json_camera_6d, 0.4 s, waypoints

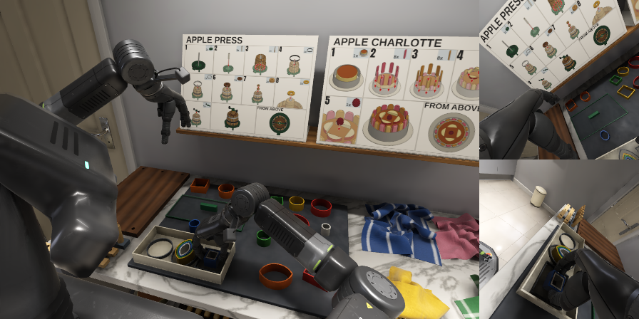R -76 259 778, 2 88 48, -96 -12 26, 36, tips 15 21 124, 23 73 125, 6 72 125, -10 43 56, -22 41 51. L -171 -78 774, 2 88 48, -30 46 -84, 96, tips 15 12 123, 23 -106 124, 6 -106 125, -10 -40 66, -21 -39 60. Base. Camera 1505, -2 -88 -48
{"right": {"position": [-0.076, 0.259, 0.778], "rotation": [-0.288, 0.460, -0.840, -0.957, -0.124, 0.261], "gripper": 0.036, "thumb": [0.015, 0.021, 0.124], "index": [0.023, 0.073, 0.125], "middle": [0.006, 0.072, 0.125], "ring": [-0.010, 0.043, 0.056], "little": [-0.022, 0.041, 0.051]}, "left": {"position": [-0.171, -0.078, 0.774], "rotation": [0.954, 0.127, -0.270, -0.298, 0.460, -0.836], "gripper": 0.096, "thumb": [0.015, 0.012, 0.123], "index": [0.023, -0.106, 0.124], "middle": [0.006, -0.106, 0.125], "ring": [-0.010, -0.040, 0.066], "little": [-0.021, -0.039, 0.060]}, "base": [0.000, 0.000, 0.000]}

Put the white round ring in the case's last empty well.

{"right": {"position": [-0.073, 0.233, 0.765], "rotation": [-0.288, 0.468, -0.835, -0.957, -0.122, 0.262], "gripper": 0.040, "thumb": [0.015, 0.019, 0.124], "index": [0.023, 0.074, 0.125], "middle": [0.006, 0.074, 0.125], "ring": [-0.010, 0.041, 0.064], "little": [-0.022, 0.040, 0.056]}, "left": {"position": [-0.171, -0.078, 0.774], "rotation": [0.954, 0.127, -0.270, -0.298, 0.462, -0.835], "gripper": 0.096, "thumb": [0.015, 0.012, 0.123], "index": [0.023, -0.106, 0.124], "middle": [0.006, -0.106, 0.125], "ring": [-0.010, -0.041, 0.066], "little": [-0.021, -0.038, 0.060]}, "base": [-0.001, 0.000, -0.001]}
